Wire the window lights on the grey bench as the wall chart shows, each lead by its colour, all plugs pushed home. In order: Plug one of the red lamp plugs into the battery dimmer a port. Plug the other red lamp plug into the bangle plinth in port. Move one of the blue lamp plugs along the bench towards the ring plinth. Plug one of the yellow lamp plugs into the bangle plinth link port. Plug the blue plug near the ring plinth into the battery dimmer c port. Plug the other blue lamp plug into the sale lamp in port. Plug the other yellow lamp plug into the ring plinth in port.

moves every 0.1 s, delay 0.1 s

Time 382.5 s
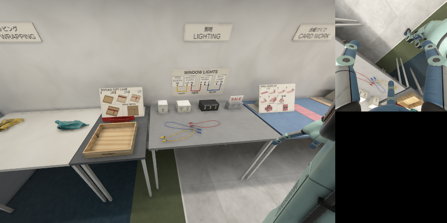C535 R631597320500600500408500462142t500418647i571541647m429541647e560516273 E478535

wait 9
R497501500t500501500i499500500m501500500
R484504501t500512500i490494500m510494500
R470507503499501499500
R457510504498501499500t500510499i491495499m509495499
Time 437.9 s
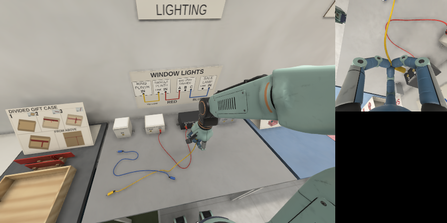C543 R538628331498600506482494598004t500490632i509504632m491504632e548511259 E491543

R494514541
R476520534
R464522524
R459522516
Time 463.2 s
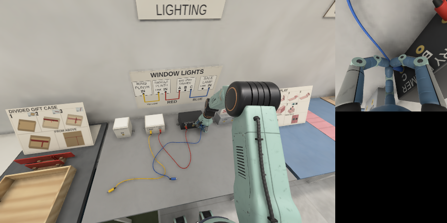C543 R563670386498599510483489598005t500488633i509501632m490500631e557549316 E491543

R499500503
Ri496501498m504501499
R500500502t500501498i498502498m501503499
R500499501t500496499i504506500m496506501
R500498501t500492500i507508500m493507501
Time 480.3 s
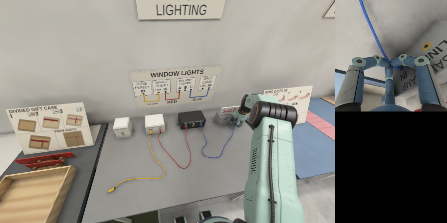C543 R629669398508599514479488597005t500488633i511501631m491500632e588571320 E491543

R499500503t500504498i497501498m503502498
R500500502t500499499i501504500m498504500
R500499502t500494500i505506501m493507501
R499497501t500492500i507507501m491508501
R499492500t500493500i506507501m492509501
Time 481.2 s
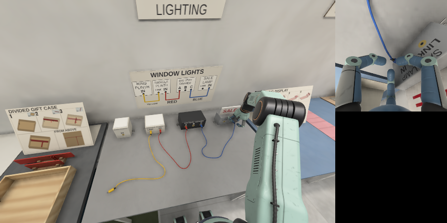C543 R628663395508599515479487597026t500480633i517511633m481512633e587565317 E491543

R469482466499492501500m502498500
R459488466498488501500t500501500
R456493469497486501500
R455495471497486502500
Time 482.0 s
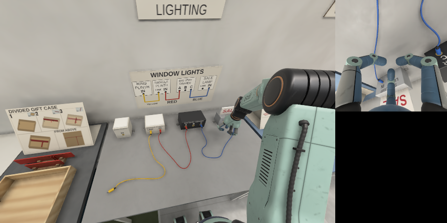C543 R593654368501599513447490584024t500480632i517510632m482510633e569535301 E491543

R452499475497485501500
R452499475497485501500
R451500476498486502500
R451500477498486501500
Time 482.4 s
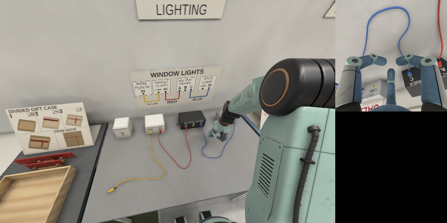C543 R572654356497600509429492570024t500480632i517510632m482510633e560528294 E491543

R451500477497486501500
R450501476497485501500
R451501477497485501500
R451500478497486501500
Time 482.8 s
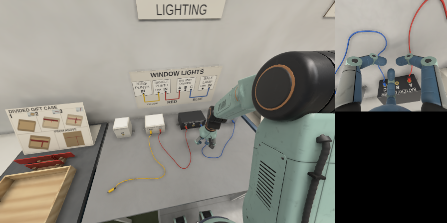C543 R550654345495600505415493553024t500480632i517510632m482510633e552523289 E491543

R450500478498486501500
R450501478498486501500
R450501478497486501500
R449501478497486500500
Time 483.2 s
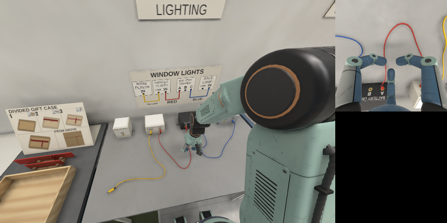C543 R528654335495600501406495534024t500480632i517510632m482510633e544521285 E491543

R450501478498486500500
R450502478498486500500
R450502478497486500500
R449501478497485500500
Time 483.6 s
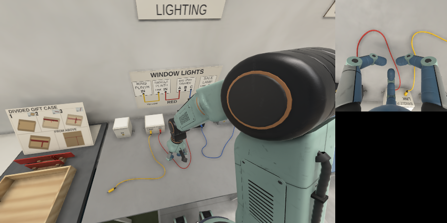C543 R506655325497600497401497513024t500480632i517510632m482510633e535521282 E491543

R448501479498485501500
R449502479498486500500
R448502479498486500500
R449502479497486500500
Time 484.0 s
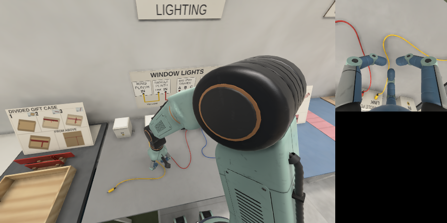C543 R484655314499600493400498490024t500480632i517510632m482510633e525524282 E491543

R449502479497486500500
R449502480498486500500
R448502479498486499500
R449502479498486499500
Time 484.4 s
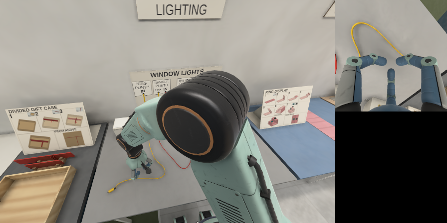C543 R461656305502599490405499469024t500480632i517510632m482510633e512529280 E491543

R450502480499486500500
R449502480499486499500
R451503480498487499500
R461504484499492500500
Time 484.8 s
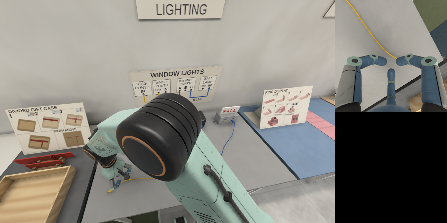C543 R439657295508599489414501449024t500480632i517510632m482510633e497537278 E491543

R471504488500496501500
R485502494
hold
hold
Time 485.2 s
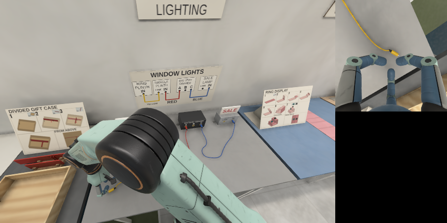C543 R429658291508599489417501444024t500480632i517510632m482510633e489543275 E491543

hold
R503514499499502500500
R506529498499503500500
R506535498500503500500
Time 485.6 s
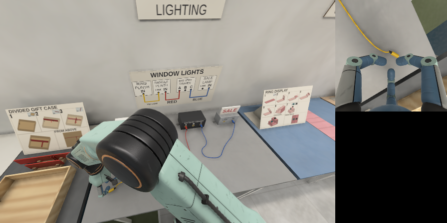C543 R430662291508599488416500446024t500480632i517510632m482510633e489544276 E491543

R505535498500503500500
R502528499
R501518500
R500509500
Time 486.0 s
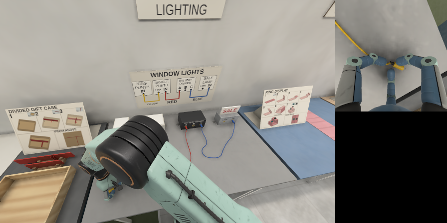C543 R431676290508599488414500448024t500480632i517510632m482510633e484551278 E491543

hold
hold
R501500501t500504500i496497500m503498501
R501499501501500501500
R500500501504501502500t500504500i496498500m504498500
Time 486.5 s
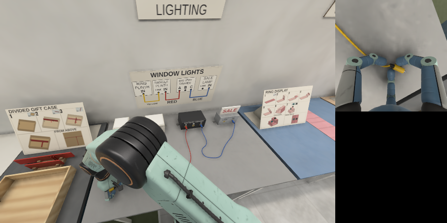C543 R431677290507599488414500448022t500481632i517510632m484510632e484552279 E491543

R500501500506501503500t500504500i496498500m504498500
R500501500507501504500t500504500i496498500m504498500
R500501499507501505500t500504500i496498500m504498500
Rt500499500i499500500m500499500
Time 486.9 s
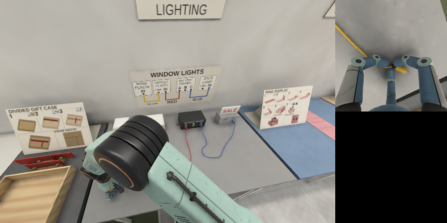C543 R431677291503600496414500450011t500487632i512507633m488507632e485549277 E491543

R500500500502500501500t500502499i497498498m503498498
R499496501501500500500t500503498i495497497m505497497
R500491501
R500481500t500501500i497499499m503499499
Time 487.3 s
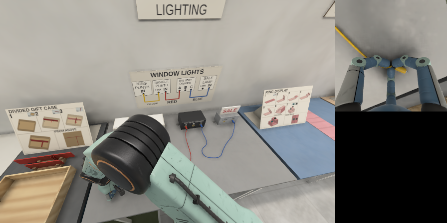C543 R431677290500600500413500450006t500489632i509505632m490505632e486547276 E491543

R500475500i498500499
R501482500
hold
hold
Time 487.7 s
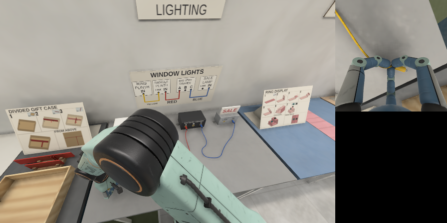C543 R431668291500600500413500450006t500489632i509505632m490505632e489543274 E491543

hold
Ri497499499
hold
R499498501500502500500
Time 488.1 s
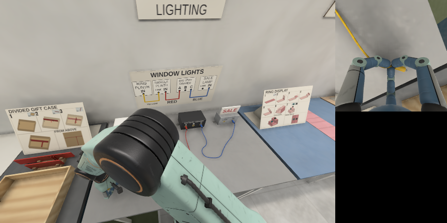C543 R431668291500600500413500450006t500489632i509504632m490505632e489543274 E491543

R498492507499510500500t500501499
R498487515498519500500
R497488523497526500500
R496492528496529501500
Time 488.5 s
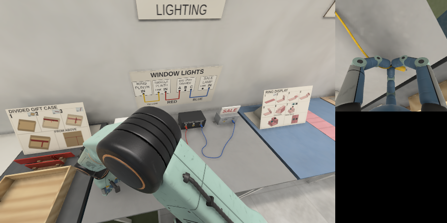C543 R431665294500600498407499464005t500490632i509504632m490505632e490542276 E491543

R496495531496530501500m503499498
R496497532497530501500t500502500i497499498m504498498
R496498531498530502500
R496500530498529502500t500502499i496499497m505498497
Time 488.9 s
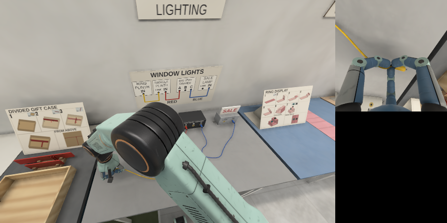C543 R428662307497600493400497509005t500490632i509504632m490505632e492545282 E491543

R496501531498529503500t500503498i495498497
R496501532498530503500
R496502531498530503500
R495503530499529504500t500502499
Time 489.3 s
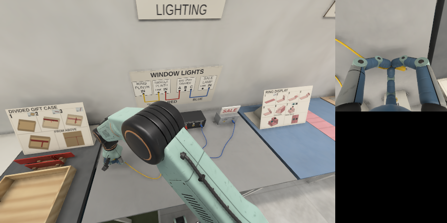C543 R426663321490599493415495553004t500491631i509504632m490505632e493549289 E491543

R495504530499530504500
R496504530500530503500
R496505530500529503500
R495506530501529504500
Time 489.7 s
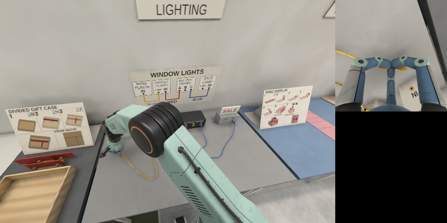C543 R424664334483598497447493585004t500491631i509504632m490505632e493554294 E491543

R496506530501527504500m505497497
R496507528501522503500
R496507525501512501500
R496506521i496499498m504498498
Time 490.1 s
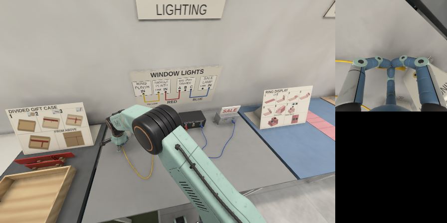C543 R422667348478598505485492599004t500491631i509504632m491505632e493560298 E491543

R498503512t500501500i497500499m503499499
hold
hold
Ri496499498m504498498
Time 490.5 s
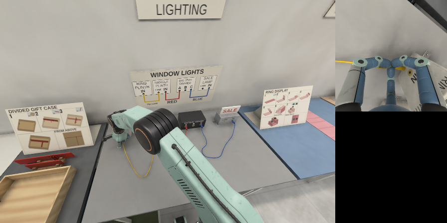C543 R421669354479598506489491599004t500491632i509504633m490505633e492565301 E491543

hold
R500500501501500500500
R501500503503502501500
R502500505504504501500
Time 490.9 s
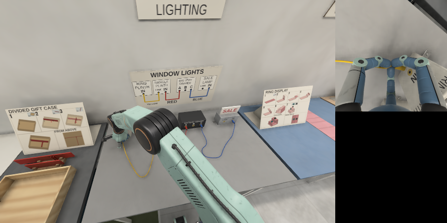C543 R421669354478597508489490599004t500491632i509504633m490505633e492565300 E491543

R501500506503503500500
R499500506
R499500506
R499501507500499500500i497500498
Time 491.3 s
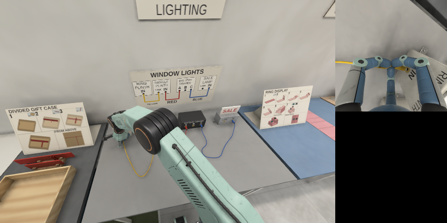C543 R421669357478597512492486599004t500491632i509504633m490505633e492564300 E491543

R499500508500498500500m503499498
R499500508500497500500
R499499510500496501500
R499500512500497501500i496500498m504500498
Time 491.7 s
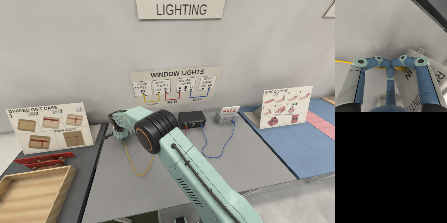C543 R420669359478597511489487598004t500490632i509503632m490503632e492567302 E491543

R498500512501498500500
R498499511501499500500t500504498i495501498m505502498
R498499510t500505498m506502498
R499498508i494502498
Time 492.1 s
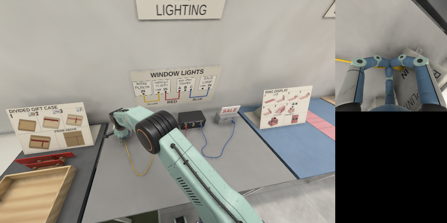C543 R420669362478597510486486598005t500488633i509500632m490500632e492569303 E491543

R500499504
R500500501
hold
Ri495502498
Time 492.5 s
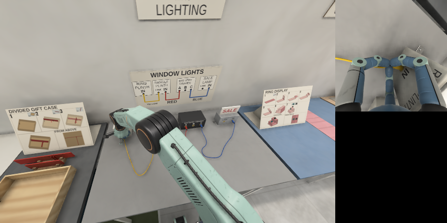C543 R420669361478597511486486598004t500489633i509501632m490501632e492568303 E491543

Rt500504498i496502498m505502498
Rm504502498
Rt500502499i498502499m503502499
R499500501t500495504i505506505m495506505
R500500500t500478512i520515512m481514512
R500499500t500468512i527518512m472519513
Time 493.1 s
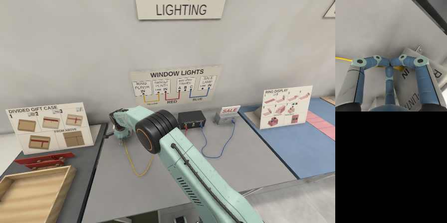C543 R420669361477597511486486598011t500485636i511504635m487503635e492568303 E491543

R500496499i524516509m476517509
R500491498i518513504m487510503
R501486496i512510502m494506501
R503480491i508508501
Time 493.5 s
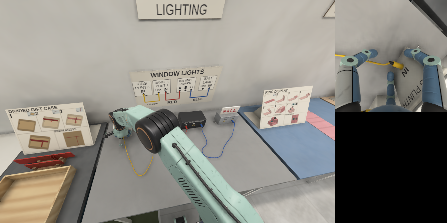C543 R421666360477597511486486598071t500456647i539521647m462521646e492566302 E491543

R507475484t500499500m499502500
R518474476499500499500i498499500m501500500
R529475472499500498500i495496499m501500500
R538479474498500497500
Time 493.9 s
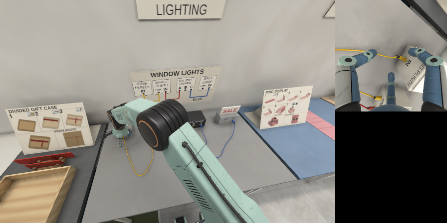C543 R426656352478597511486486598078t500455647i543526647m461523647e497554297 E491543

R543484477498501496500
R545488480497501496500
R547489482497500496500
R548490484498500496500
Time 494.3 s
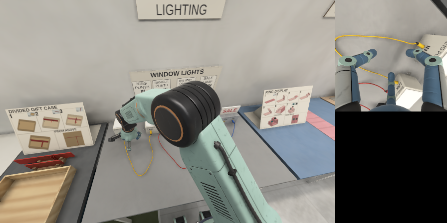C543 R445649342482598508487489598075t500455647i540523646m461523647e508538291 E491543

R549492485498500496500
R549492486497500496500
R550492488497500495500
R551493488498501495500
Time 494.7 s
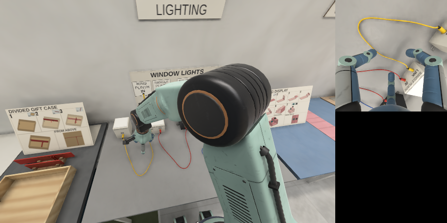C543 R467645336487599506486492599075t500455647i539523646m461523647e520528285 E491543

R550493489498501496500
R551493489498500496500
R551494490498500496500
R551494491498500496500
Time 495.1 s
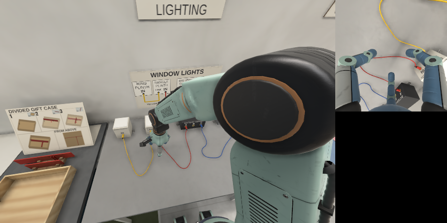C543 R489642331492600504486495599075t500455647i539523646m461523647e531520279 E491543

R550494492498500495500
R550495492498500495500
R547497493498500496500
R539498494498500497500
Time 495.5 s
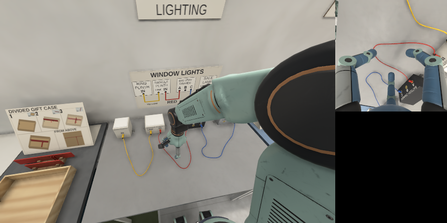C543 R511640327497600501486498599075t500455647i539523646m461523647e540516272 E491543

R528499496
R514501499
R504501500
hold
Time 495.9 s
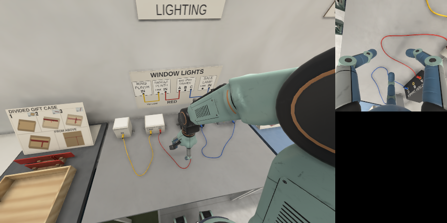C543 R521640326499600500486500599075t500455647i539523646m461523647e543514269 E491543

R500500500500500499500
hold
hold
hold
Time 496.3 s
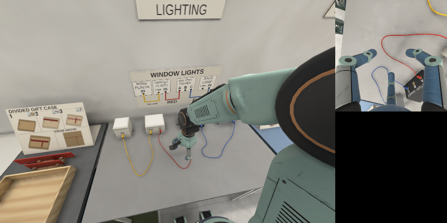C543 R522640326500600500486500599075t500455647i539523646m461523647e543514269 E491543

hold
hold
hold
hold
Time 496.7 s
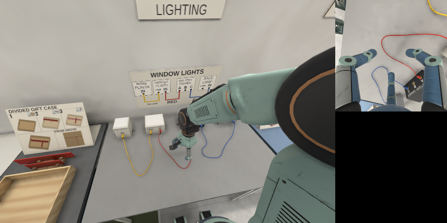C543 R521640326500600500486500599075t500455647i539523646m461523647e543515269 E491543

hold
hold
